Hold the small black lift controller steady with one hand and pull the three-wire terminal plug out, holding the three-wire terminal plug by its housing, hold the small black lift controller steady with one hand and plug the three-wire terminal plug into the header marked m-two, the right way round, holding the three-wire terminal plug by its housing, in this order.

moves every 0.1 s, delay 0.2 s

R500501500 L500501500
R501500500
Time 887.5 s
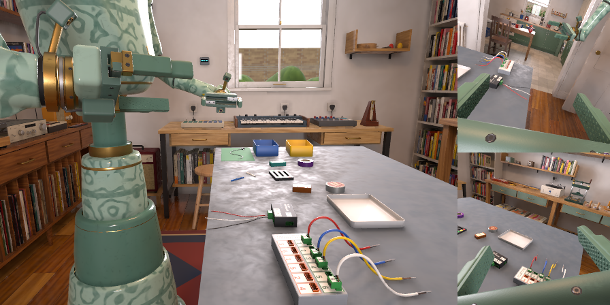C513 R484501359590507544543459419110e412430344 L494516505505507400400493495110e427481571

R504498501500501497500
R510494503500503493500
R517490505501506490500
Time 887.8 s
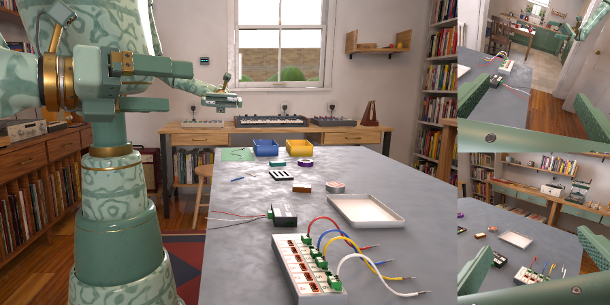C513 R484501359590507544542459419110e412431344 L494516505505507400400493495110e427481571

R523484506501509487500
R528479506501512483500
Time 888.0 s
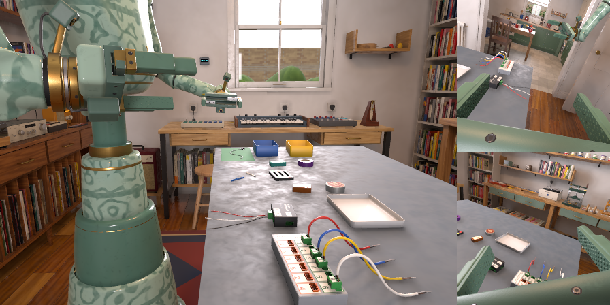C513 R487499360591501541537457418110e412433345 L494516505505507400400493495110e427481571

R531475504501516481500
R532472501501521480500
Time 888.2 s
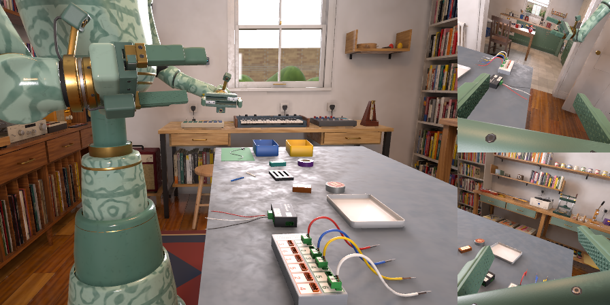C513 R493495362594491534526454415110e413436346 L494516505505507400400493495110e427481571

R530470497502525480500
R527471492503529482500
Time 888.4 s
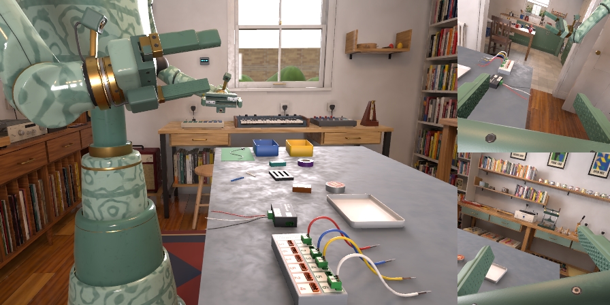C513 R500489362595476521507452413110e414441348 L494516505505507400400493495110e427481571

R524473488505533485500e510526515
R519478484507536490500e512526516
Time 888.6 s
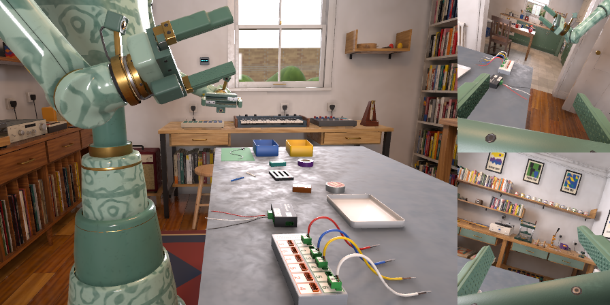C513 R506482361592462502483454413110e415447351 L494516505505507400400493495110e427481571

R514484482510538496500e512527519
R509494482513539502500e512528522
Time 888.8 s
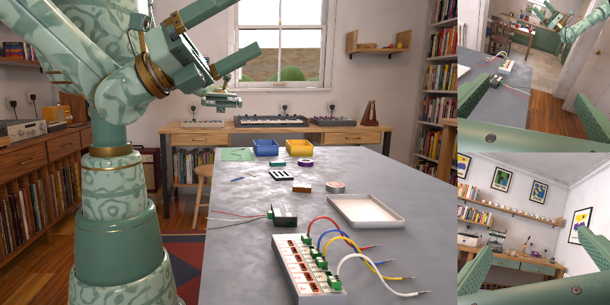C513 R511476358585453477457461419110e418453355 L494516505505507400400493495110e427481571

R505504485517538509500
R502514491521534515500
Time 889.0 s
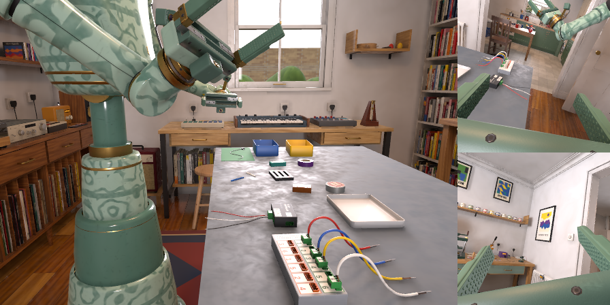C513 R514473355574454451434468432110e420459360 L494516505505507400400493494110e427481571

R500523499525528521500
R500529509528521525500
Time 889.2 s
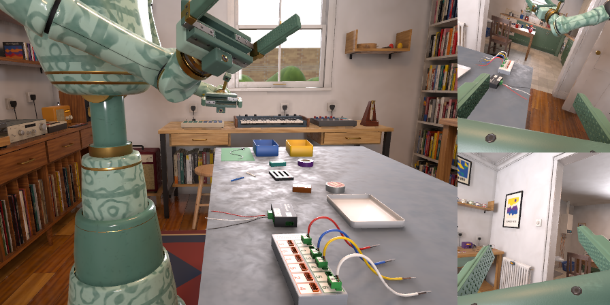C513 R515475352560469426420470448110e423465366 L494516505505507400400493495110e427481571

R501531519530514527500
R503532529532506528500e516517531
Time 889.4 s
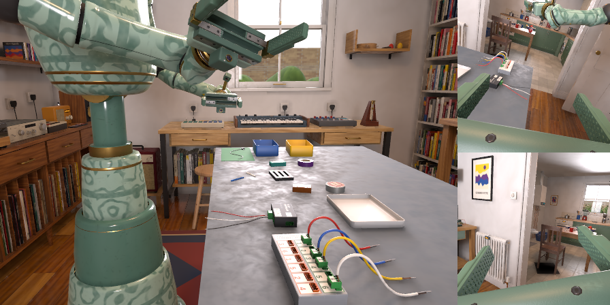C513 R515480352547494412416465458110e426470372 L494516505505507400400493495110e427481571

R505529538532498527500e515516532
R507524546532491525500e515513530
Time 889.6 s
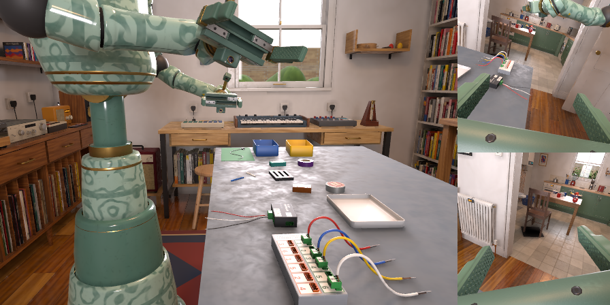C513 R516487357538523410421458456110e430474378 L494516505505507400400493494110e427481571

R508517550531485521500e515510527
R508511553529481517500e513508526
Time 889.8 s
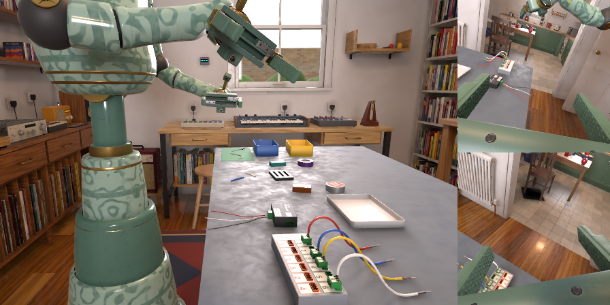C513 R517493366533551421431455443110e433477385 L494516505505507400400493495110e427481571

R508504552526479513500e512506524
R507498550523478509500e512504522
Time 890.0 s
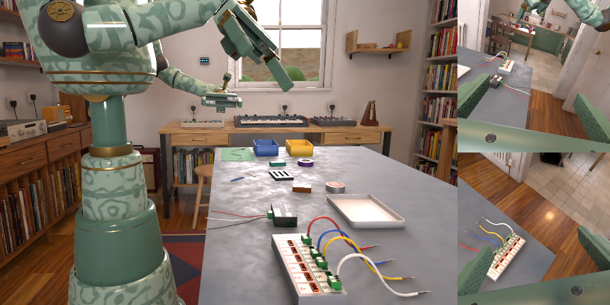C513 R519496378532573440446462425110e436479391 L494516505505507400400493495110e427481571

R506494545520479505500e510503519
R505492539517481503500e509502516
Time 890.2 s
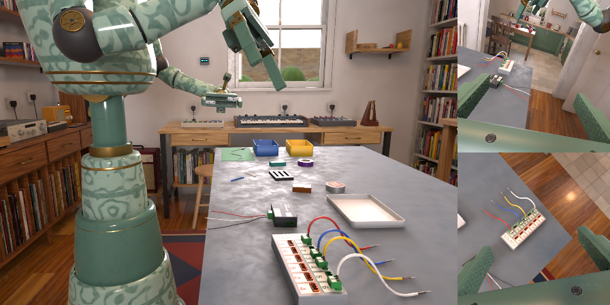C513 R520496389533585460463473411110e438480396 L494516505505507400400493495110e427481571

R503491533514483501500e507501513
R502492525511486500500e505500510
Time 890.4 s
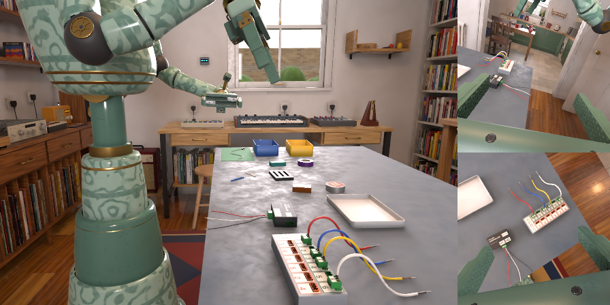C513 R522494399535591478478485404110e440480400 L494516505505507400400493495110e427481571

R501494517507490500500e504500507
R501497510504495500500
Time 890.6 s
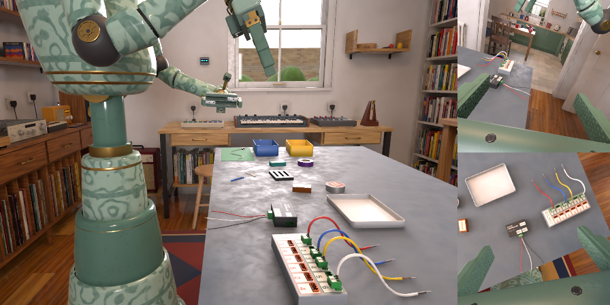C513 R522492406537593491490495401110e441480403 L494516505505507400400493495110e427481571

R500499504
hold
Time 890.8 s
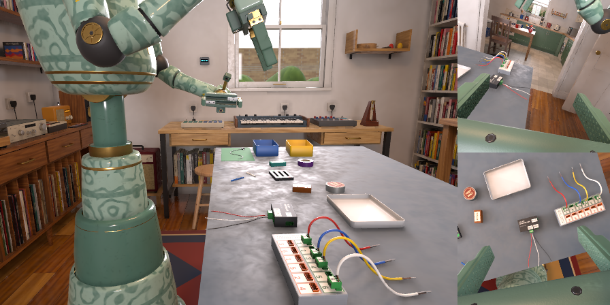C513 R522491409537593498497499400110e442480404 L494516505505507400400493495110e427481571

R499501499500500500500
hold
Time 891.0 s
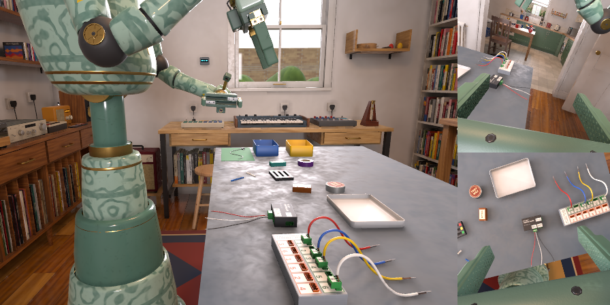C513 R522490409537593499497500400110e442480404 L494516505505507400400493495110e427481571

R500501500500500500460 L500501500500500500462
R500502501500500500460 L502500495501500500500
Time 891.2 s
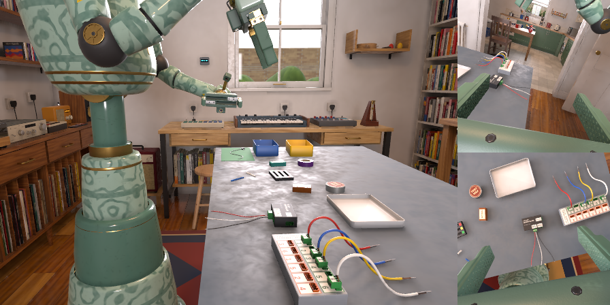C513 R522490409537593499497500400110e442480404 L494516505505507400400493495110e427481571

R500501501500500500460 L505498488503500500500
R500501501500500500460 L510494477507501499500
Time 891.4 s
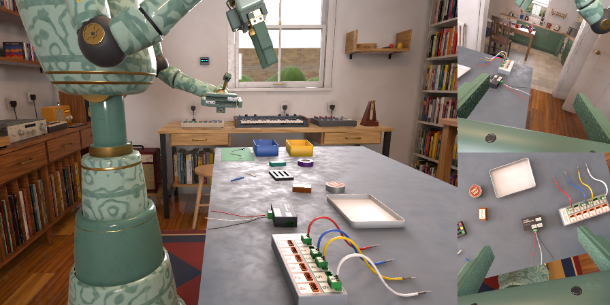C513 R522490409537593499497500400083e442480404 L494516505505507400400493494083e428481571

R500501502500500499463 L515490467510502499500
R500501502 L518488462512502499500
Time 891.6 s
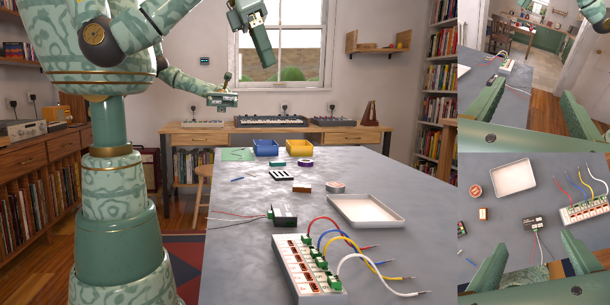C513 R522490410537593499497500400044e442480404 L495515501505511401400494495072e429481570

R501500503 L519488459512501499500
R501500503 L520488458512501499500e526499481
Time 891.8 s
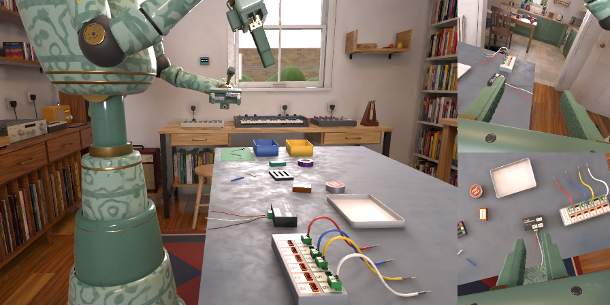C513 R522491410538593499497500400022e441481405 L499512493503519402400495496072e433481568

R500501503 L520487458513501499500e530497479
R500501503 L520487458513502499500e533494478
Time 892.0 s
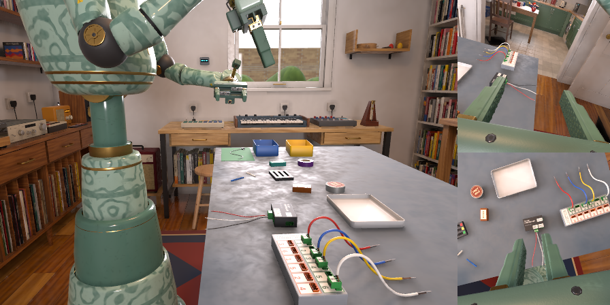C513 R523490411538593499497500400022e442480405 L504509484502527404400496497072e439481563

R500500503 L520487459513502499500e535491476
R500500503 L519487459513501499500
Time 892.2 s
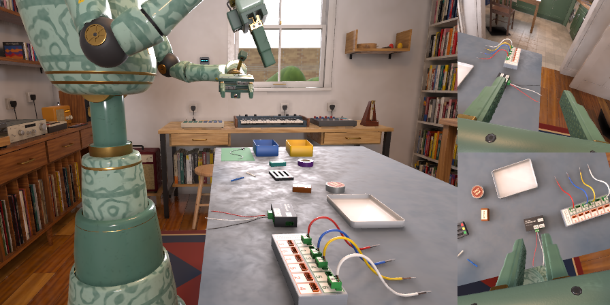C513 R523490411538593499497500400022e442481405 L508506474501537407400497498072e447480558

R500500503 L519487459513501498500
R500501503 L519487460513502498500
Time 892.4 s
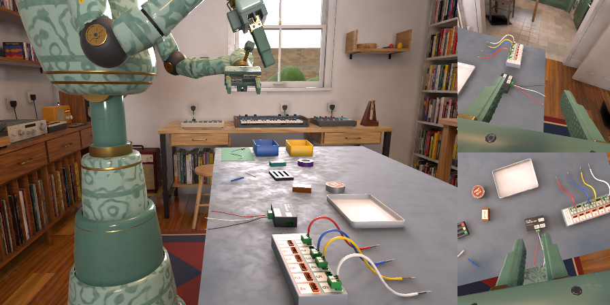C513 R523490412538593499497500400022e442480405 L513503465500545411400497499072e455477552

R500501503 L520487459513502499500
R500502503 L520487459512501499500
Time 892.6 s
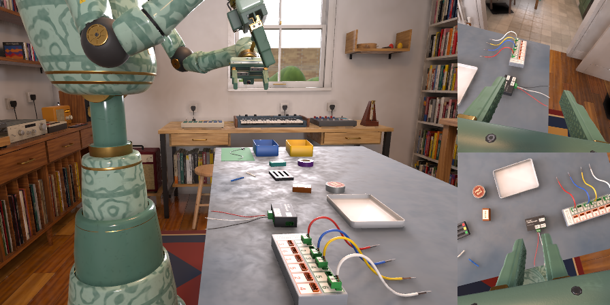C513 R523490413538593499497500400022e442480406 L517501456499554416400499500072e463473546

R500502503 L519487459512501499500
R499502502 L517488464509501499500e522469457
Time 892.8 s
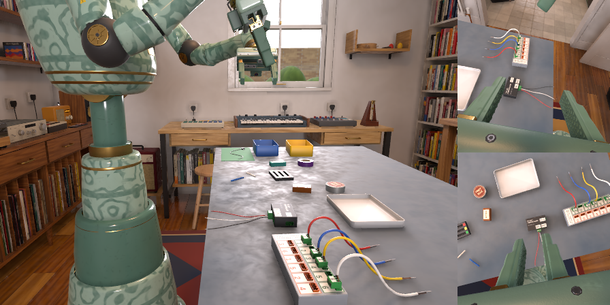C513 R523490413538593499497500400022e442480406 L522498447498562421400499502072e471467537

R499503501 L514489470506501499500
L510492478503500499500
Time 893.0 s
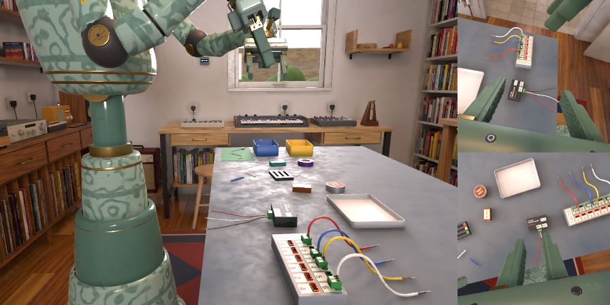C513 R523490414538593499497500400022e442481406 L526495439498568427400499503072e476459527

L507495486
L503499494
